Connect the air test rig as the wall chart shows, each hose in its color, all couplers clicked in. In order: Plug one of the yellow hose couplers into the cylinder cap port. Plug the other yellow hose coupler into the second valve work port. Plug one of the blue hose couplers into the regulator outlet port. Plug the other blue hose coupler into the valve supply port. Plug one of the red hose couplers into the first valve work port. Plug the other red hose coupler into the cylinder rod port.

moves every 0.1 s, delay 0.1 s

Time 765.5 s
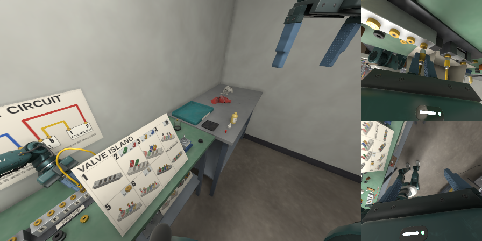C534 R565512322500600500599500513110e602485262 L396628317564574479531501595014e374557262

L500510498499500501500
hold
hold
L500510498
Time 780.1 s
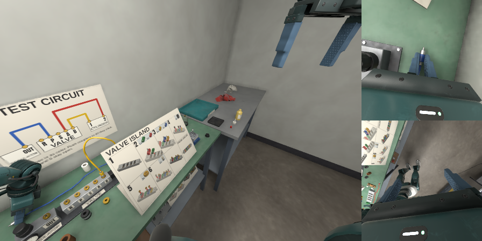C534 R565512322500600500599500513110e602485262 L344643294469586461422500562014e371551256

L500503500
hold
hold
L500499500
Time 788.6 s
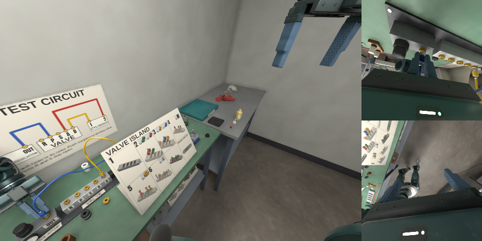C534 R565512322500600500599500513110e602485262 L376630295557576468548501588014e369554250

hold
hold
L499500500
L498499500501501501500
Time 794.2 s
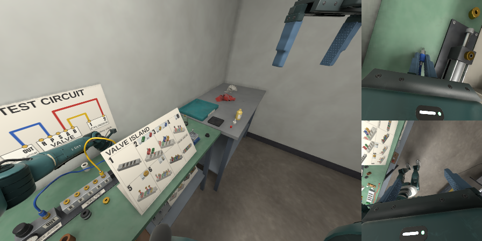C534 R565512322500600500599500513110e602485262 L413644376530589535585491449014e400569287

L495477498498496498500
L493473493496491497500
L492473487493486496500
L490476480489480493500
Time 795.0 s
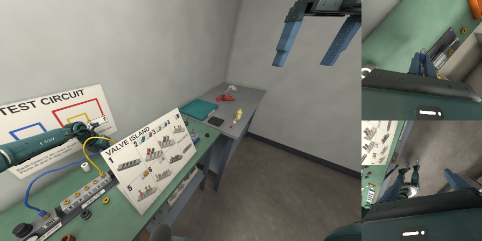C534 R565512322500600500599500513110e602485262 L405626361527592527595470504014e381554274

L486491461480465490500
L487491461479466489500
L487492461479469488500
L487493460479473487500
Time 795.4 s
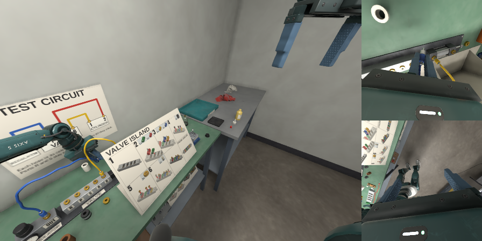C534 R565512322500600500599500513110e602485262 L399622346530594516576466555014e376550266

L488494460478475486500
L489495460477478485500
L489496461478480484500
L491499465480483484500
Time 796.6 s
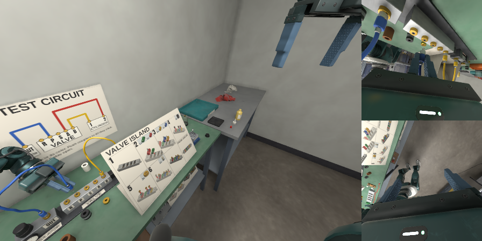C534 R565512322500600500599500513110e602485262 L392622313571569489515501599014e370554253

hold
hold
hold
L502503499501500504500
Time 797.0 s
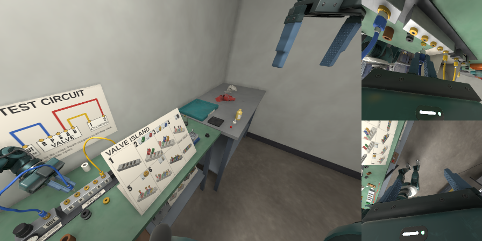C534 R565512322500600500599500513110e602485262 L392622313571570489515501599014e370554253

L504507499502500509500
L503508499502500507500
L502508499
L500508499
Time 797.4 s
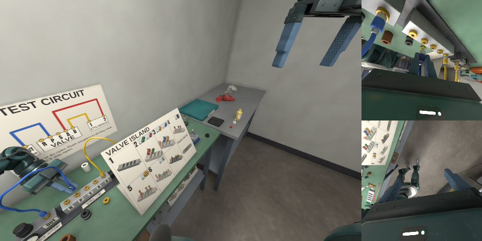C534 R565512322500600500599500513110e602485262 L393625313565576490515500599014e369553251

L500507500
L500506500
L500506500
L500507500499500501500
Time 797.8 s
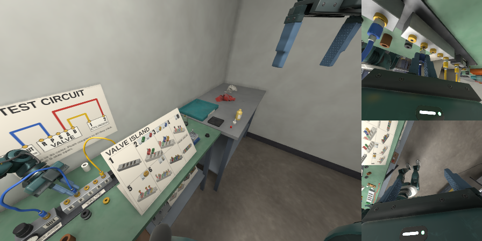C534 R565512322500600500599500513110e602485262 L393628313565576490515500599014e369554252

L500508499
hold
L500506498
hold
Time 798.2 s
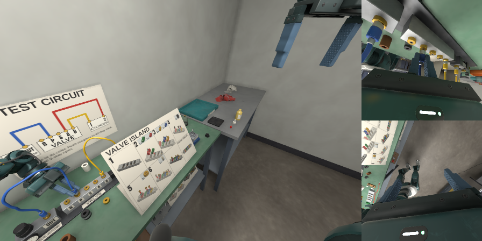C534 R565512322500600500599500513110e602485262 L393629313565576490515500599014e370554253

hold
L500508498
L499511498499500501500
L499512497
L499513497
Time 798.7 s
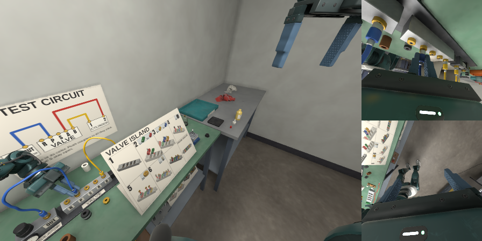C533 R565512322499600500599501513110e602485262 L392630313565576490515500599014e370555253

L499510497
L499509498
L500506499499500501500
L500502500
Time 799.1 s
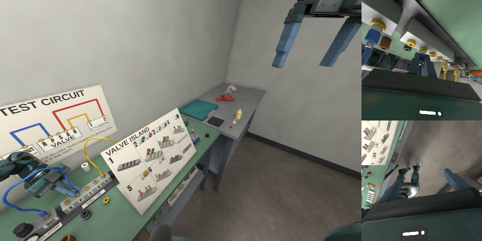C533 R565512322499600500599501513110e602485262 L392630313565575490515500599014e370555253

L500500500500500501500
L501498500501500500500
hold
L501498501
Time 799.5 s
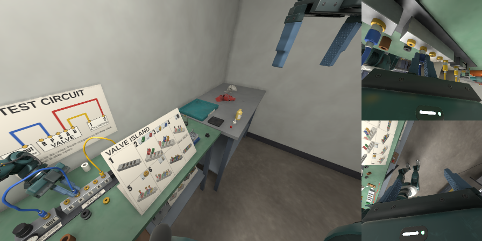C534 R565512322500600500599500513110e602485262 L393630313565576491515500599014e370555252

hold
hold
L501498501500500500510
hold
hold
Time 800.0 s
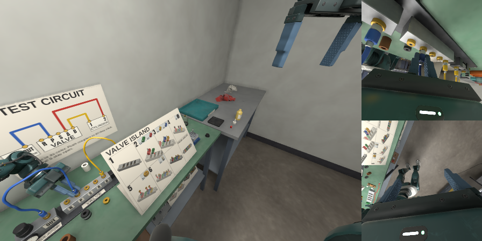C534 R565512322500600500599500513110e602485262 L393630313565576490515500599019e370555253

hold
L497500499
L494498499501500501500
L491493501502501504500
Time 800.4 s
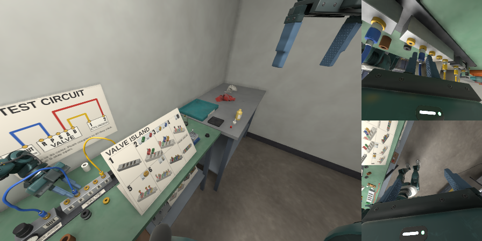C534 R565512322500600500599500513110e602485262 L392629313565576490515500599024e370555253

L486487503503502507500
L483479504505505509536
L483470505508508510500
L487461506510511509500e495481490
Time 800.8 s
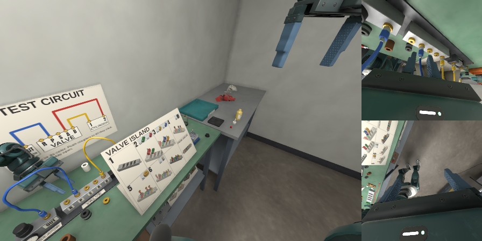C534 R565512322500600500599500513110e602485262 L386622315555583492521495598033e369551250

L492454507512515508500
L498449508514519507500
L502447508515521506500
L506446508515522505500
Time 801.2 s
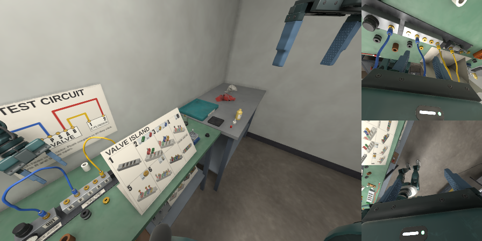C534 R565511322500600500599500513110e602485262 L383600318543590498545480587060e367543245

L510447506515523504500
L516452503514524503500
L524458499513525501500
L533468493513527500500
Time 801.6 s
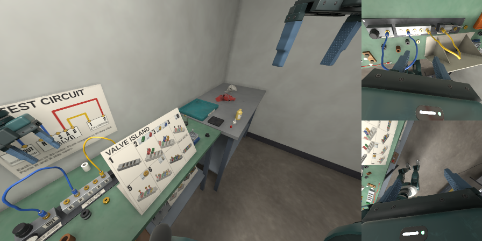C534 R565511322500600500599500513110e602485262 L391576319538592505577465554060e367538243

L540479486513528499500
L544490481513529498500
L546501478514529497500
L546511476515528496500e497503481
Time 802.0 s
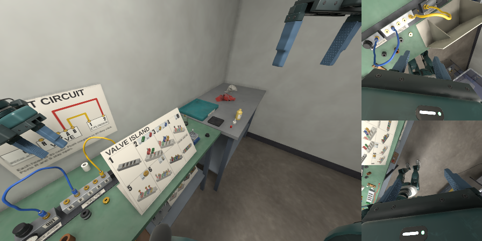C534 R565511322500600500599500513110e602485262 L407570313541591506590458514060e366538240

L543518474516527496500
L538520475515524496500
L531519479512519496500
L522515486508513496500
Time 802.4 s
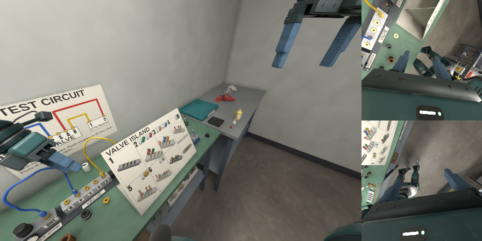C534 R565512322500600500599500513110e602485262 L426579301549587509583457465060e365541231

L513510491505508497500
L507505495503504499500
hold
hold
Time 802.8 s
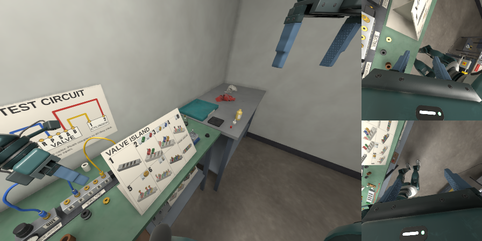C534 R565512322500600500599500513110e602485262 L430582299552585510579457457060e365542229

hold
hold
hold
B501499505
B501497514
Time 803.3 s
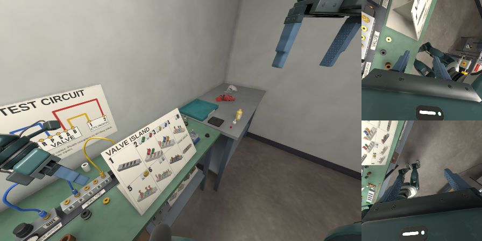C534 R565512322500600500599500513110e602485262 L430582299552585510579457457060e365542229

B502495524
B502493534
B503491543
B504489551
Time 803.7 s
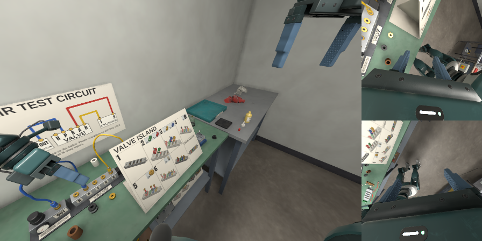C534 R565512322500600500599500513110e602485260 L430582299552585510579457457060e364542231

B505487558
B505486565
B506486570
B506485574
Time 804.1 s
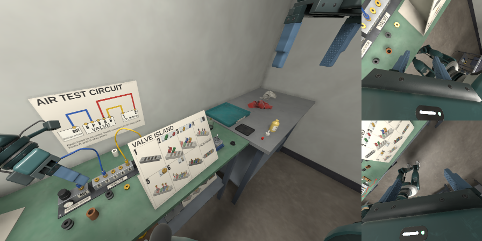C534 R565512322500600500599500513110e602485259 L430582299552585510579457457060e364542232

B506484576
B506484578
B507484578
B507484577
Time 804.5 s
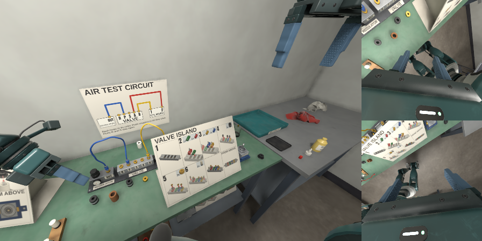C534 R565512322500600500599500513110e602485259 L430582299552585510579457457060e364542233

B506485574
B505486570
B505487565
B505488560
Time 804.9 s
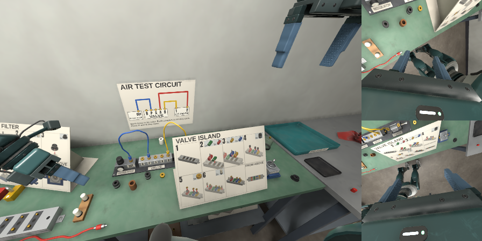C534 R565512322500600500599500513110e602485259 L430582299552585510579457457060e364542232

B504489553
B503490544
B503492536
B502495527
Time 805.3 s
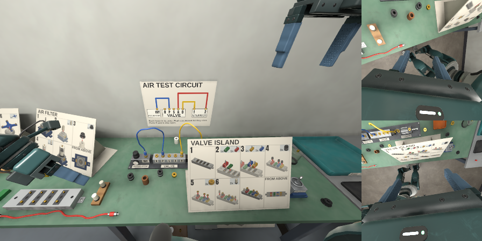C534 R565512322500600500599500513110e602485262 L430582299552585510579457457060e365542229

B501497517
hold
hold
hold
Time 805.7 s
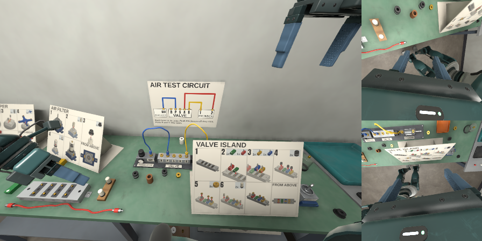C534 R565512322500600500599500513110e602485262 L430582299552585510579457457060e365542229

hold
hold
L500504501501502500500
L501510502503504501500
L502519504506508501500
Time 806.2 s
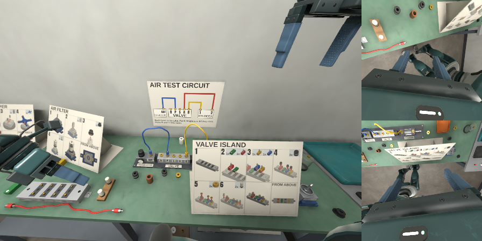C534 R565512322500600500599500513110e602485262 L430582299552585510579457456060e365542229

L503528505509513501500
L504538506513518501500
L504546507516521502500
L505551506518522502500
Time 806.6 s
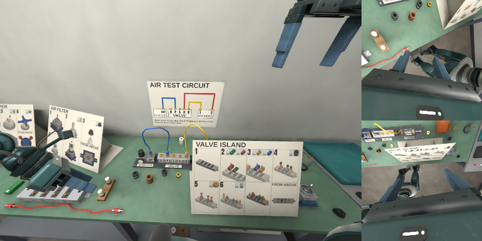C534 R565512322500600500599500513110e602485262 L432595301552584511569466436060e365544231

L505553505519522501500
L504551503520521501500
L504547501519518501500
L503539500515514501500
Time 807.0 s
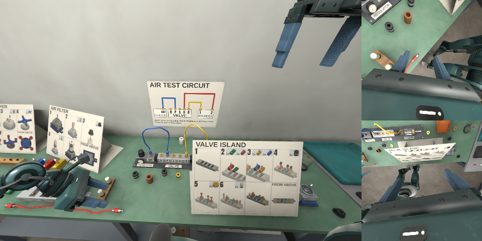C534 R565512322500600500599500513110e602485262 L434618304555582517543489410060e365549235

L503529500512510501500e502507508
L502518500508506500500e501503505
L501509500504503500500
L500504499
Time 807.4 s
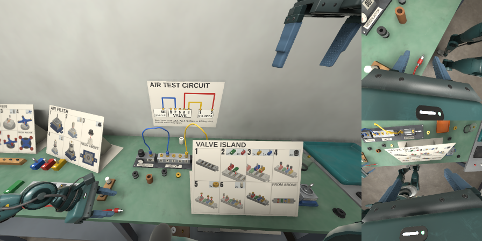C534 R565512322500600500599500513110e602485262 L435631304558579522527507404060e366552238

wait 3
L500500500
hold
hold
L500503500500500500469
L499506500500501500500
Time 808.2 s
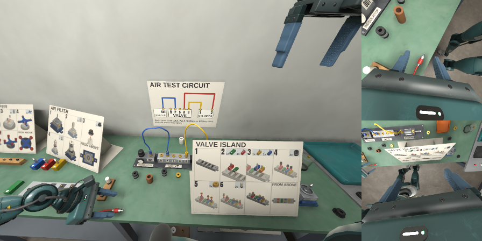C534 R565512322500600500599500513110e602485262 L435632303558578522526508404060e366552238

L499510499500502500500
L499514500500502500500
L499518500500502500500
L499520499500503500500
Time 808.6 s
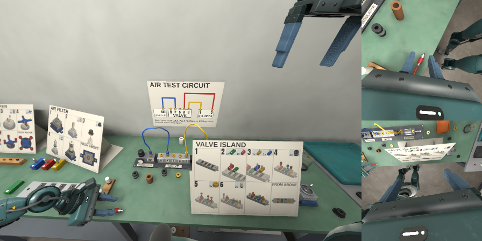C534 R565512322500600500599500513110e602485262 L435636303558578521524508403031e366554240

L499518499
L500514500
L500509500
L500505500
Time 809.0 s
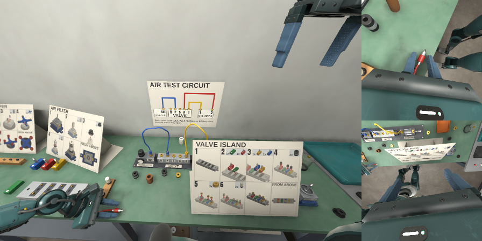C534 R565512322500600500599500513110e602485262 L435644303559578519521508403029e368557243

hold
L499503500
L499503500500500500471
hold
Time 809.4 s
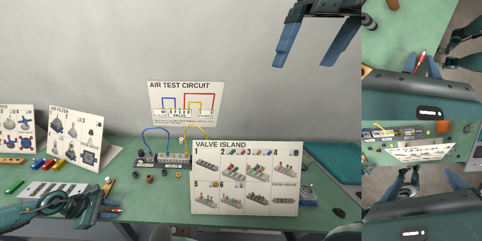C534 R565512322500600500599500513110e602485262 L435645303559578519521508403029e368558243

hold
L499502504501500501500
hold
hold
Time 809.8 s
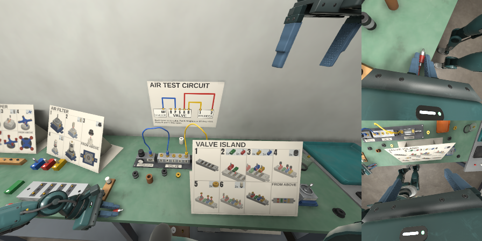C533 R565512322500600500599500513110e602485262 L435645303559578519521508402014e368558243

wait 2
L499500501
L499497501500500501500
L499493501499501502500
L499489501499501503500
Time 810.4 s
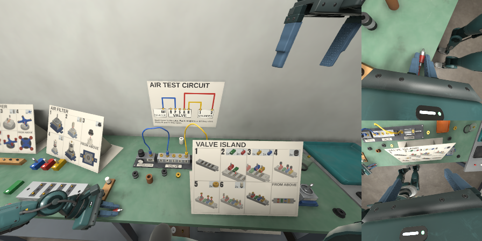C534 R565512322500600500599500513110e602485262 L434644303558579518520508402014e368557243

L499486502499501503500
L498483503499502504500
L497479504498502506500
L496475505498502507500
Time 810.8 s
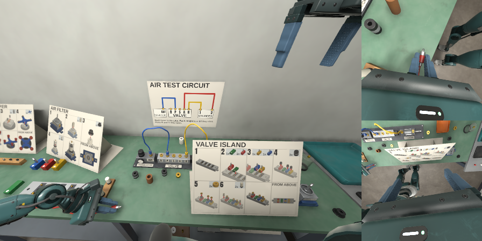C534 R565512322500600500599500513110e602485262 L434639304555582516518508402014e367555242

L495471505499503508500
L493467505500504510500
L491462505501505511500e499486500
L489459505502505513500e499485500
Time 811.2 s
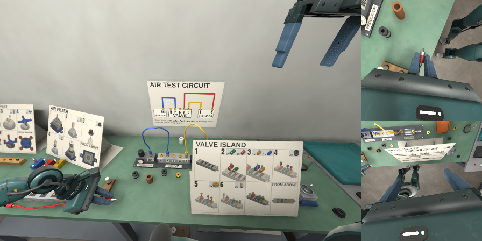C534 R565512322500600500599500513110e602485262 L431624306543590513512509401014e366548242

L487456504503505514500e499486499
L485454504503505515500e500488500
L483452504504506516500e500487500
L482451503506507517500e500485499
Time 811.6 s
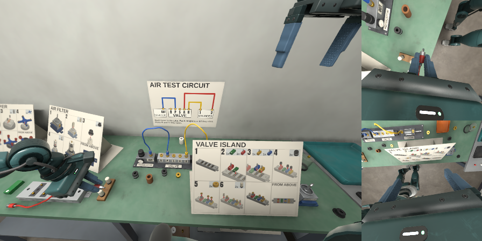C534 R565512322500600500599500513110e602485262 L425606308526596515503514401014e366544241

L480450503507507517500
L479449503508507517500
L479447504508506516500
L481447505508505515500
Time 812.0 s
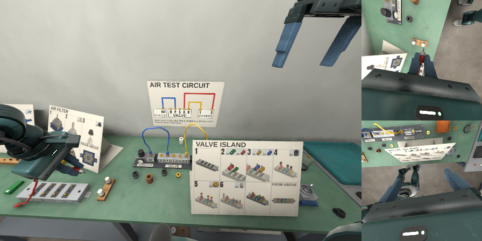C534 R565512322500600500599500513110e602485262 L415580309500597525486525404014e366537240

L484448508508504514500
L486450511507504512500
L489455515506504509500
L493461518505504507500
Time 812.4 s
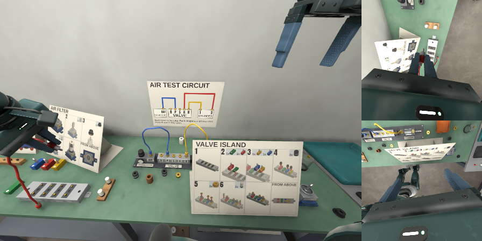C534 R565512322500600500599500513110e602485262 L408557313484592537475532409014e367531244

L497467521504504506500e507484516
L500472524503504504500e508483516
L503478524501504502500
L505483523500504500500
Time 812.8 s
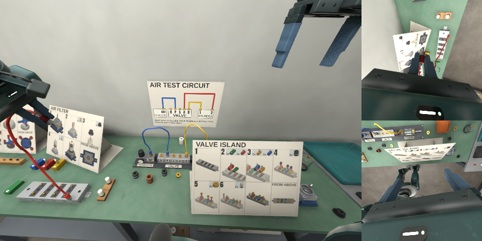C534 R565512322500600500599500513110e602485262 L407543323480588542467534412014e371525252

L506488523500503499500
L507492522499503498500
L508497520499504498500
L508501518499504498500
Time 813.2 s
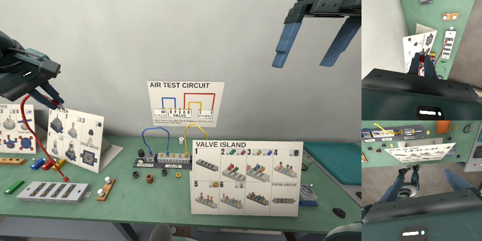C534 R565512322500600500599500513110e602485262 L410539331483589542464534413014e374522258

L506503515498503499500
L505504511498503499500
L504503507
L502502504500501499500
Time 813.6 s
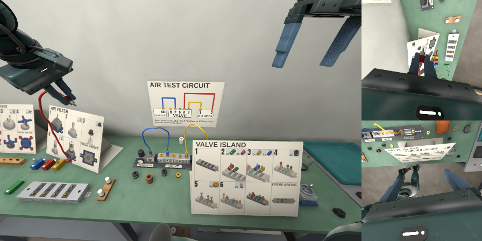C534 R565512322500600500599500513110e602485262 L413540338488591540460532414014e377521263

hold
hold
hold
hold
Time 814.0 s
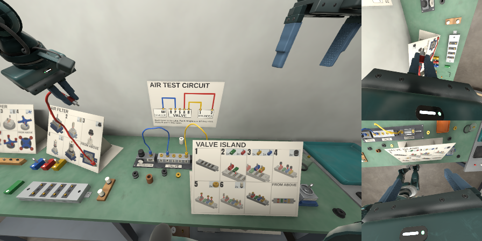C534 R565512322500600500599500513110e602485262 L413540339489591540459532415014e378522264

hold
hold
hold
hold
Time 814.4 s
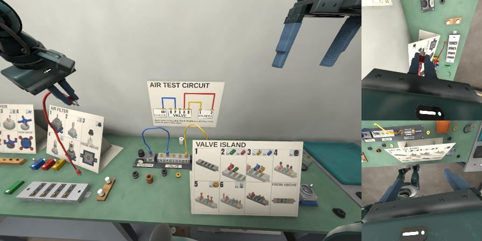C534 R565512322500600500599500513110e602485262 L413540339489591540459532415014e378522264

hold
hold
hold
hold
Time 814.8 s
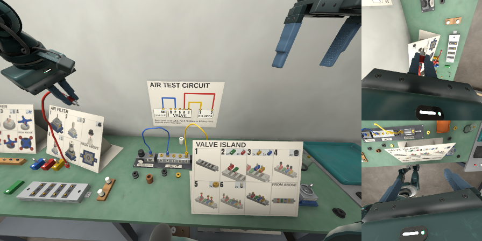C534 R565512322500600500599500513110e602485262 L413540339489591540459532415014e378522264

hold
hold
hold
hold
